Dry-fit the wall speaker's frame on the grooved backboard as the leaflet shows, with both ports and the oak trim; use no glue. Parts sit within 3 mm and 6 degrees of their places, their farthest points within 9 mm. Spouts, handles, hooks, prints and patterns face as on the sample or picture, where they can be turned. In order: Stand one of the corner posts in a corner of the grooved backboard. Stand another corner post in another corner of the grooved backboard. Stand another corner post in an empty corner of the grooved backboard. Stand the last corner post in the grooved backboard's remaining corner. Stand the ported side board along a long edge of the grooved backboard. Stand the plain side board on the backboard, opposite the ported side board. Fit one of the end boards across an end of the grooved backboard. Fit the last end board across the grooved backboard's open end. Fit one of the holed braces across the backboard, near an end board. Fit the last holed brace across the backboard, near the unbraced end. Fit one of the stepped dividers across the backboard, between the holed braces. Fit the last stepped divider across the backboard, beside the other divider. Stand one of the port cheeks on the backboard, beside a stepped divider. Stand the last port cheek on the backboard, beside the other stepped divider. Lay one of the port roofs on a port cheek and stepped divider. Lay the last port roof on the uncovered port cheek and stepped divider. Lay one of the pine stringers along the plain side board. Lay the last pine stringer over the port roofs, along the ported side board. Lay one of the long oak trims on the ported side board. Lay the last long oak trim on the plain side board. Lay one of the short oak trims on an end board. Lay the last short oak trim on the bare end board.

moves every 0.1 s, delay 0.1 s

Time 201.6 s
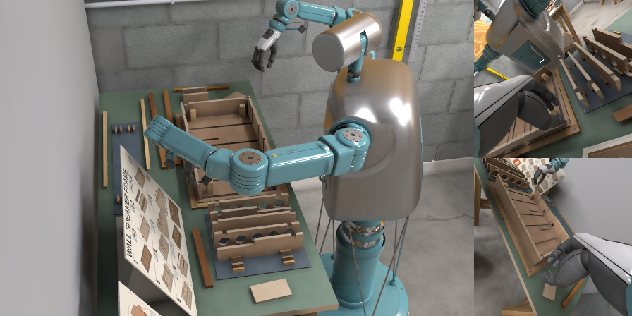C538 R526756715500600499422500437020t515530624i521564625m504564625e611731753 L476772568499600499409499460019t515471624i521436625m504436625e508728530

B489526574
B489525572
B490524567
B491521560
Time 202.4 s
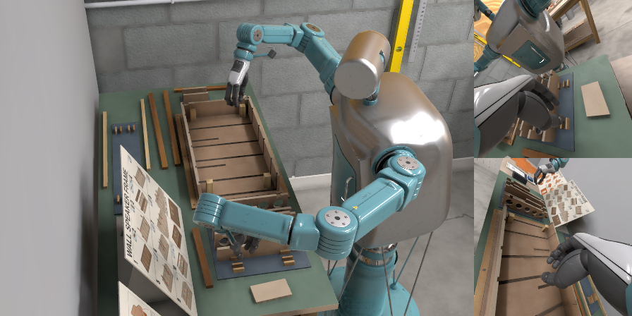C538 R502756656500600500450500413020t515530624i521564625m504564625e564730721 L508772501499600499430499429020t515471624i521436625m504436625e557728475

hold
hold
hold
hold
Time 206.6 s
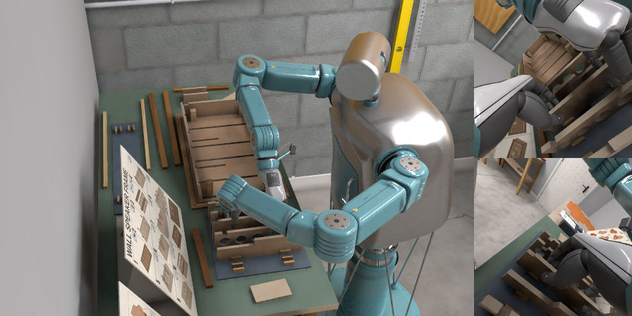C538 R529783549500600500517500402020t515530624i521564625m504564625e511721643 L498783544500600500518500402020t515471624i521436625m504436625e555730476

Rt500504500i500495500m500496500 Lt500495500i500505500m500505500
Ri500495500m500496500 Li500505500
Rt500504500i500495500m500495500 Lt500496500i500505500m500505500
Rt500503500i500495500m500495500 Lt500496500i500505500m500505500
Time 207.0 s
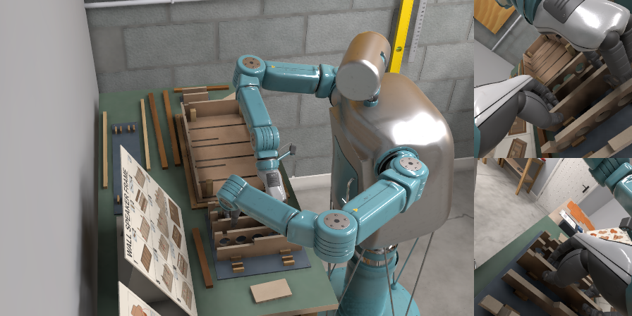C538 R529783549500600500517500402012t515533624i521559626m504560625e511721643 L498783544500600500518500402010t515466624i521441625m504440625e555730476

Rt500503500i500494500m500495500 Lt500496500i500506500m500505500
Rt500504500i500494500m500495500 Lt500499500i500501500m500501500
Rt500505498i500496498m500499499 Lt501486495i499508496m500503498
Rt502519493i499488494m501495497 Lt503474488i498517491m501508495
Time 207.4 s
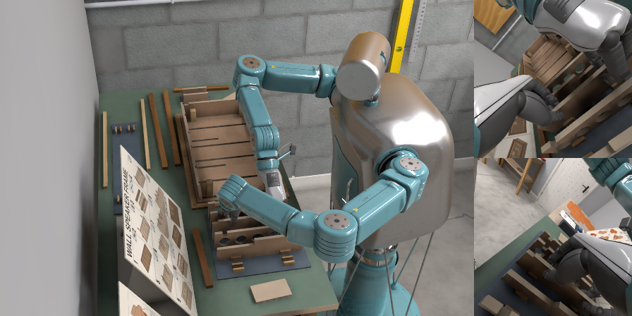C538 R529783549500600500517500402006t515534625i521555626m504556626e511721643 L498783544500600500518500402006t515465625i521444626m504443626e555730476

Rt504531486i498480490m501491495 Lt505466482i498523488m501511493
Rt504533483i498478488m501489494 Lt505468483m501511494
Rt504533483i498477488
Lt504468484
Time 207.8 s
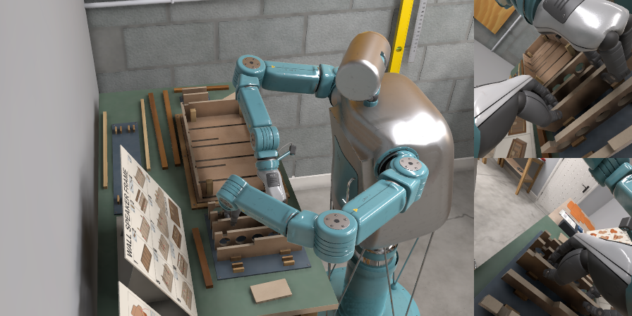C538 R529783550500600500517500402003t516537624i521554625m505555625e511721643 L498783544500600500518500402003t515462624i521445625m505444624e555730476

Rt504532484m500489495 Li498522489
hold
hold
R500491500 L500492500e501492500
R500482500 L500482500
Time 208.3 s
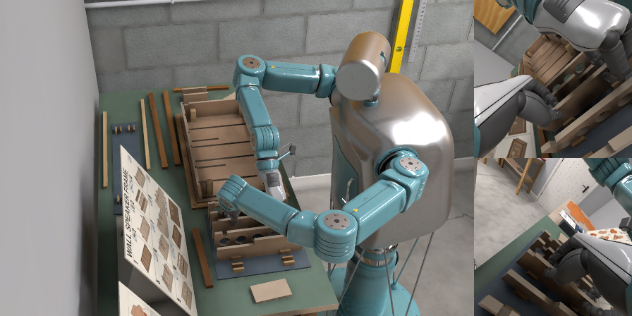C538 R529783550500600500517500402003t515537624i520554625m506555625e511721643 L498783544500600500518500402003t515462624i521445625m505444624e555729476

R500469503501500500500e504480503 L500468503
R499461507502500500500e505477506 L499460507501500500500
R496459517504500501500 L496459518504500501500
R493464528506500502500 L493464528506500501500
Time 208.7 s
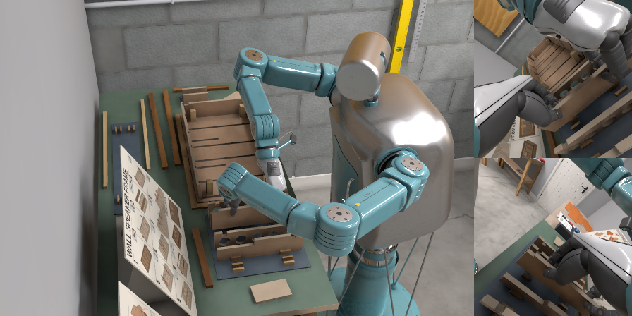C538 R528769551499600502517502402003t515537624i520554625m506555625e513713646 L498769546500600502518502402003t515462624i521445625m505444624e554723478

R490476538508500502500 L490475538508500502500
R488486543509500502500 L488485543509500502500e485497519
R488492545510500503500 L488492545510500503500
R488494546510500503500e508490528 L488493545510500503500
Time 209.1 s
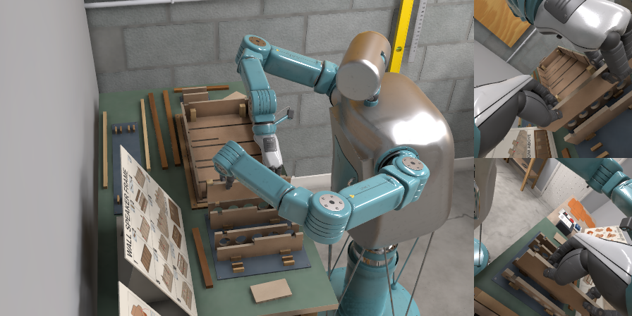C538 R525761565497599511517511402003t515537624i520554625m506555625e514709655 L494760560498599512518512402003t515462624i521445625m505444624e550722483

R489496544510500502500 L490495544509500503500
R490499540509500502500 L490498540508500502500
R493507527507500502500 L493506527506500502500
R497513513 L497513512
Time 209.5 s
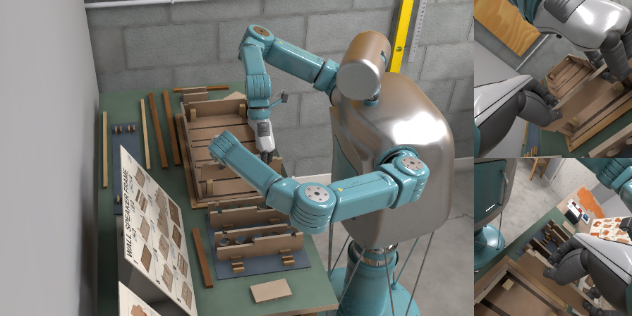C538 R520759586493597525516526405003t515537624i520554625m506555625e518707668 L489758580494597525517526405003t515462624i521445625m505444624e542725494

R499511503 L499511502
R500504500 L500504500
hold
hold
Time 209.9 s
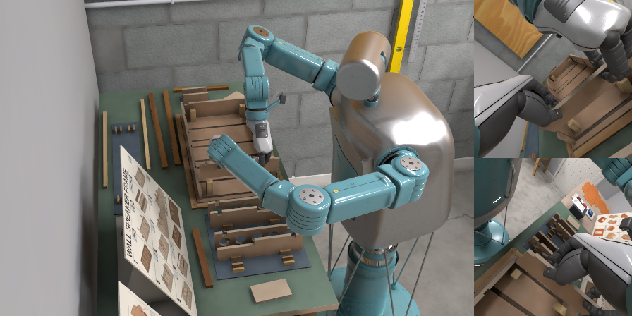C538 R519763587492596527516528405003t515537624i520554625m506555625e517708669 L489762582493596527517527405003t515462624i521445625m505444624e542727494

hold
R495499502496500498500t505532484i499477489m499488494 L496501502495500498500
R491498505490500496500 L491501506490500496500
R488498508487501495500 L488501509488501495500
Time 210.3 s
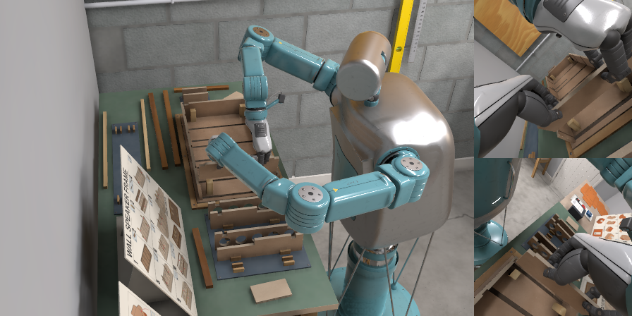C538 R518762588494597523517524404003t515537624i520555625m504555625e517709670 L488762582495597523517523404003t515462624i521445625m505444624e541727495

R489498508487501495500 L489501508487501495500
R489498506488501496500 L489501506487501495500e491486535
R490499506489501496500e506514520 L490502506488500496500e492486535
R493503504493500497500 L494504505492500497500
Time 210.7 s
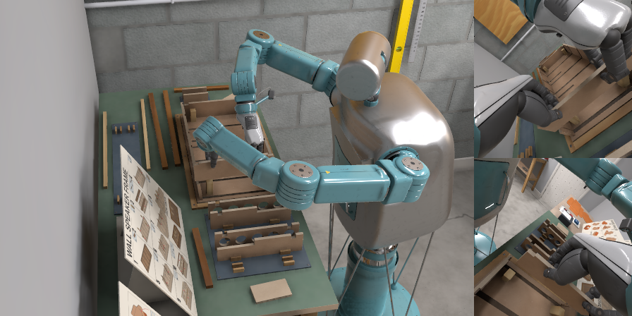C538 R513762590501600503516503401003t515537624i520554625m503555625e520718682 L483763585503600503517502401003t515462624i521445625m505444624e536720513

R497506502 L498506502
R500507499 L501508499
R501507500 L502507500
R503505501 L504504501
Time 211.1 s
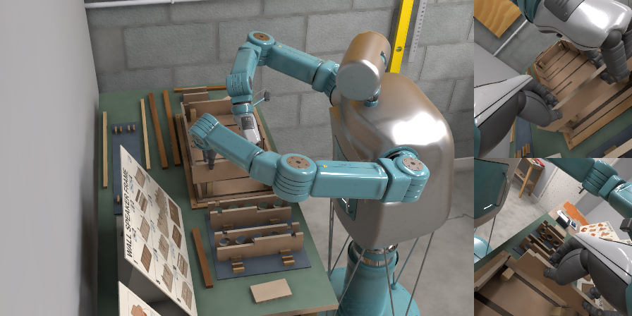C538 R513765590503600501517500401003t515537624i520554625m503555625e520721683 L482765585504600500517500401003t515462624i521445625m505444624e535720515

R504501501 L505503501
R505499500 L506503500
R505498501 L505502500
R503495501 L504498501
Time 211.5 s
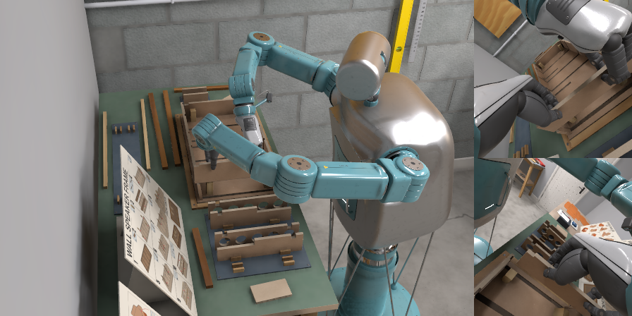C538 R515765591502600501517500401003t515537624i520554625m503555625e520721684 L484765586504600500517500401003t515462624i521445625m505444624e536720513

R502492500 L502495500501500500500
R503493497505501502500 L503494497505500502500
R505497494510501504500 L506494494509500504500
R507499492512500505500 L507496492512500505500
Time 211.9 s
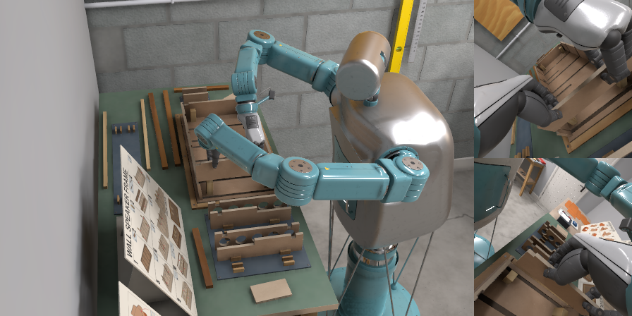C538 R516763590500600507516507402003t515537624i520554625m503555625e519717681 L485763585501600506517506402003t515462624i521445625m505444624e537721508

R507500492512500505500e495479476 L507497492513500505500
R506501493512500505500e497478475 L507498493512500505500
R506500494512500505500 L507497493511500504500
R504500496508500503500 L505499495507500503500
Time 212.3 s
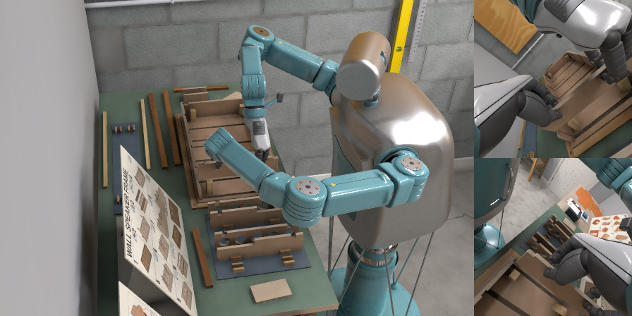C538 R519763588493597524515525404003t515537624i520554625m503555625e518709670 L488762583494597524516524404003t515462624i521445625m505444624e541726496

L502499498503500501500
hold
L500500501
hold
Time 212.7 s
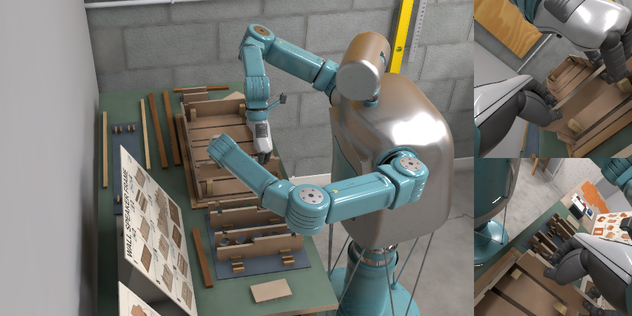C538 R519763588492596527515527405003t515537624i520554625m503555625e517708669 L488762582493596526516527405003t515462624i521445625m505444624e541727495

hold
hold
R500499505495500499500 L500500505495500499500e496489510
R500499509490500497500 L500501510490500497500e493481520
R501499513487500496500 L501500514487500496500
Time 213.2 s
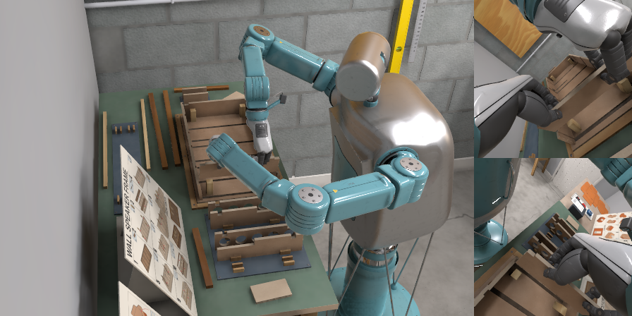C538 R519763588493597522516523404003t515537624i520554625m503555625e518710674 L488762583494597522516523404003t515462624i521445625m505444624e540724498

R501500513487500496500 L501501513487500496500
R500500512487500497500 L501501511487500497500
R500500512488500497500 L501502511488500497500
R502502510493500498500 L503504510492500498500
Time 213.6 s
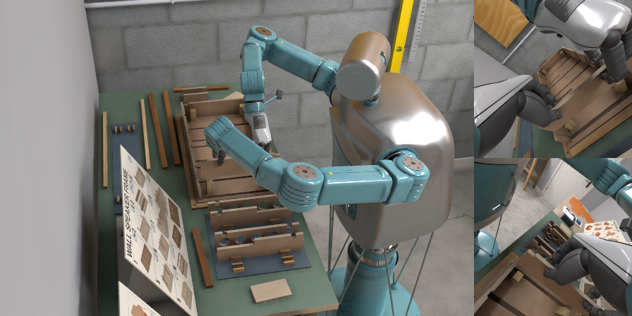C538 R520763593498600504516504401003t515537624i520554625m503555625e523718687 L489763588499600504517504402003t515462624i521445625m505444624e537717509

R504505507 L504505508
R503505502 L503505503
R501504501 L502504501
hold
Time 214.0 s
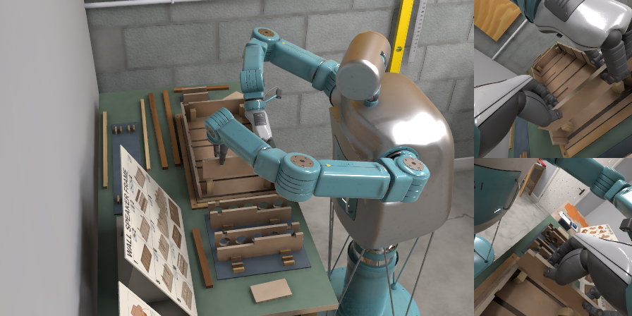C538 R521764595500600499517499401003t515537624i520554625m503555625e524720690 L490765590501600499517499401003t515462624i521445625m505444624e537717512

hold
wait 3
Rt502517493i500488495m501494497
Rt499500500i500499500m500499500
Rt500499500i500501500m500501500
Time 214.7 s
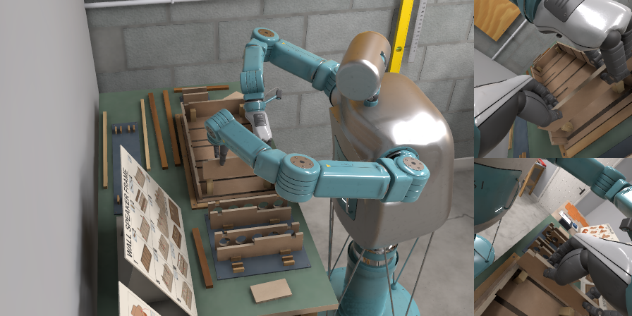C538 R521765595500600500517500401004t515536624i521555626m504555625e524720690 L490765590501600499517499401003t515462624i521445625m505444624e537717511

Rt500499500i499502500m500502500
R500500500499500500500t500499499i499502499m500502499
Rt500498500i500502500m500503500
Rt500494500i500508500m500507500
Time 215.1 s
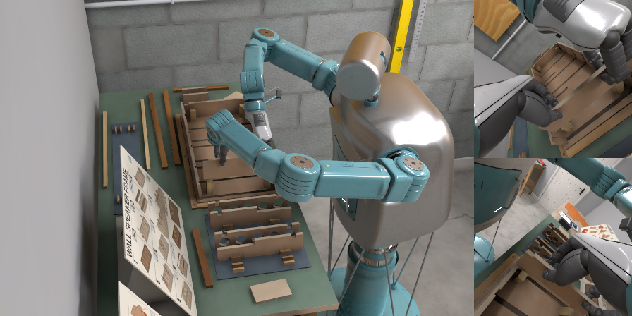C538 R521765595500600499516499401008t515534624i520557626m504557625e524720690 L490765590501600499517499401003t515462624i521445625m505444624e537717511

Rt500496500i501507500
Rt500497500
hold
R500496500
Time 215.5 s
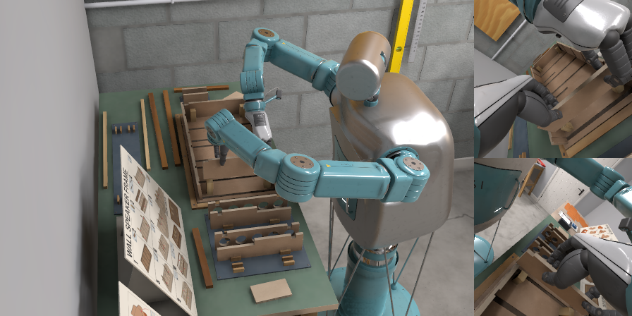C538 R521765595500600499516499401020t515529624i521564625m504564625e524720690 L490765590501600499517499401003t515462624i521445625m505444624e537717511

R500488500
R500482499
R501479499
R501484500
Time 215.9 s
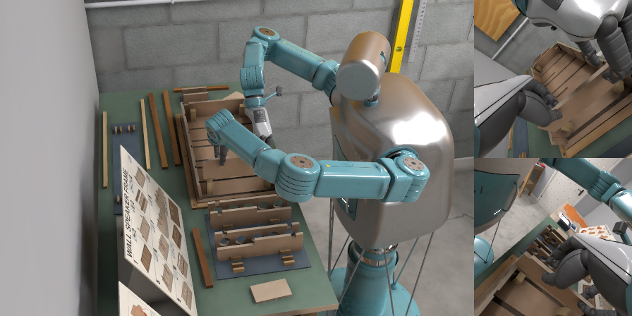C538 R521759595500600499516499401020t515529624i521564625m504564625e524718689 L490765590501600499517499401003t515462624i521445625m505444624e537717511

R500492500
hold
R500500500
hold
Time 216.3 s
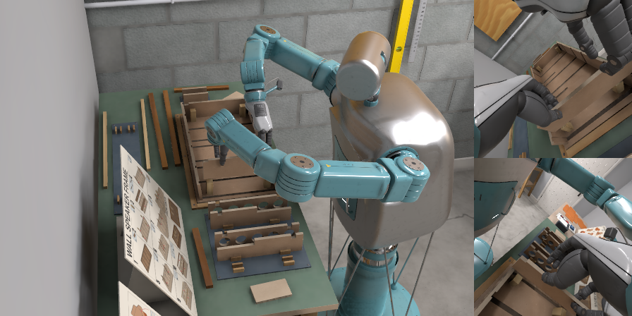C538 R521756595500600499517499401020t515529624i521564625m504564625e524717689 L490765590501600499517499401003t515462624i521445625m505444624e537717511

hold
R498501504501503500500t500498500i500502500m500502500
R495502509501507500500
R492504516501512500500
R490505521501516500500e515500520
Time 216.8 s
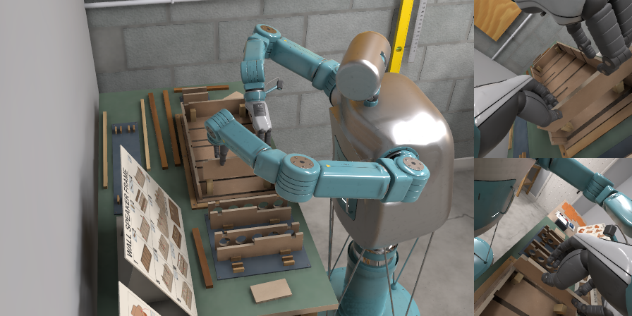C538 R520757598500600500510500400024t515527624i521566625m504566625e527717693 L490765590501600499517499401003t515462624i521445625m505444624e537717511

R489506523501518500500e518500522
R488506524501519499500e518503521
R487506525501519499500e518504520
R487506525501519500500
